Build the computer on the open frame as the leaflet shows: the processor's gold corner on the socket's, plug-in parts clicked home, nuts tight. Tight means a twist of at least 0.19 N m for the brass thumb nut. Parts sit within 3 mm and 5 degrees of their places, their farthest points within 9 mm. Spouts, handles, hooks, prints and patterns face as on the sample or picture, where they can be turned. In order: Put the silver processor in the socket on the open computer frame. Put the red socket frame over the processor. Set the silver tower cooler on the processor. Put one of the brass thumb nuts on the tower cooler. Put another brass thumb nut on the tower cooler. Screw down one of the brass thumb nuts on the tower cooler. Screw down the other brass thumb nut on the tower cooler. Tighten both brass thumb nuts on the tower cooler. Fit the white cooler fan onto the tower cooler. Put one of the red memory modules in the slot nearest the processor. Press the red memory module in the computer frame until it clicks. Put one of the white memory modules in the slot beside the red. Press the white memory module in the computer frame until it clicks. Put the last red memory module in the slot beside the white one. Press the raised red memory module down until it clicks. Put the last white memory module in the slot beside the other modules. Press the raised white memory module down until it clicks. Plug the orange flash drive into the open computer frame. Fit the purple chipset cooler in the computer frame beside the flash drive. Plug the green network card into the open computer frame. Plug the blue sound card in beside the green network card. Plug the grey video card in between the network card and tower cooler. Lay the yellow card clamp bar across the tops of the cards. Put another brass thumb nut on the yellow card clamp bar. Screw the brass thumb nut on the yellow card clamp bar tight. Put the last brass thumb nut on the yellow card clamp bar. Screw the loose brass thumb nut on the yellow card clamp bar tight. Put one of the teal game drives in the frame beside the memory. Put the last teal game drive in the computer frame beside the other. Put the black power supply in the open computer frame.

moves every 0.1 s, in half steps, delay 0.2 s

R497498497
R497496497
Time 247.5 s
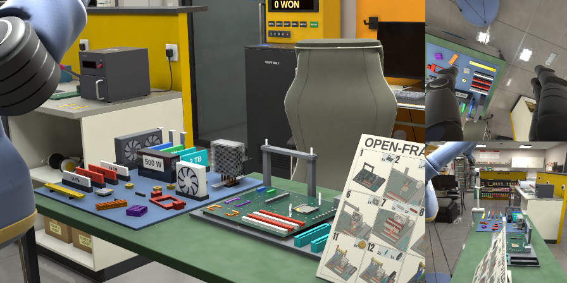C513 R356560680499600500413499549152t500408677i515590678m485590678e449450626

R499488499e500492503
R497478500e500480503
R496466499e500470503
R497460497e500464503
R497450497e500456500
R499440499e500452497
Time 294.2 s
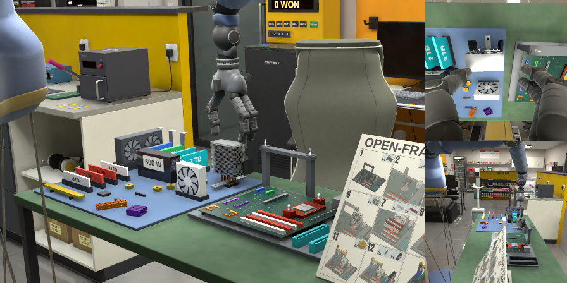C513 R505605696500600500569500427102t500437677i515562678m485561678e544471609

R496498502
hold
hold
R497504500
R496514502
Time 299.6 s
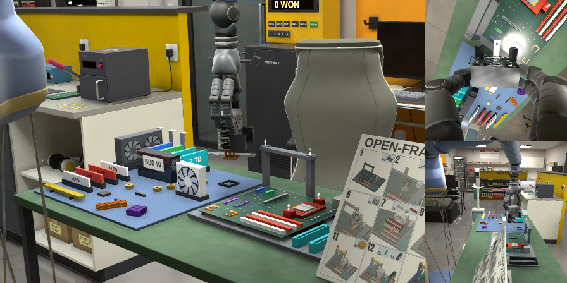C513 R505588668501600501463501407086t500444677i515553678m485553678e554469579

R539496437498576499500
R547496440498576499500e506512420
R551496444500576500500e502510420
R555498446500574500500e502512417
R556500447500574500500e498514422
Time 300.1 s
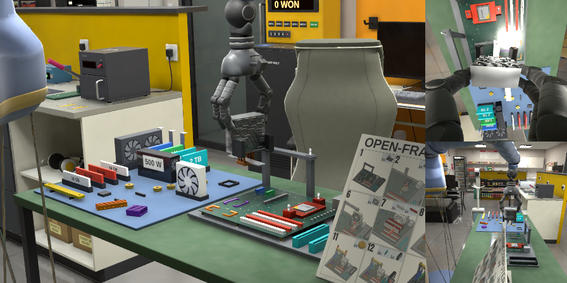C513 R515588650500600500412500452086t500444677i515553678m485553678e557473557

R562500449498574499500
R567502450498574499500
R570508449498576499500
R570516449498576499500
R562532456500568500500
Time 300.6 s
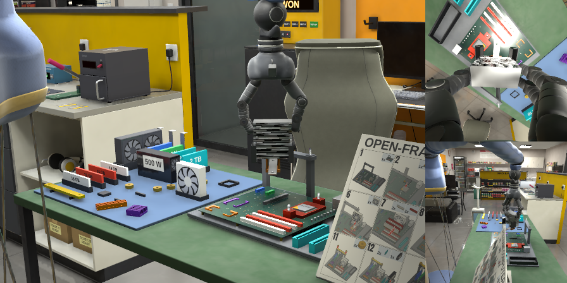C513 R534589635499600500403500525086t500444677i515553678m485553678e556477533

R549544464501558498500
R529548477500544497500
R514542488500530497500
R501522498501514498500
hold
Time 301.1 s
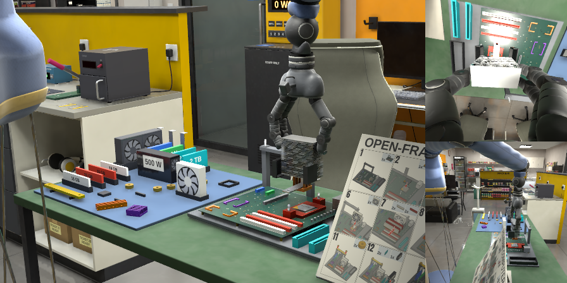C513 R547600626499600499430500571086t500444677i515553678m485553678e555480526

hold
hold
hold
hold
R497496500
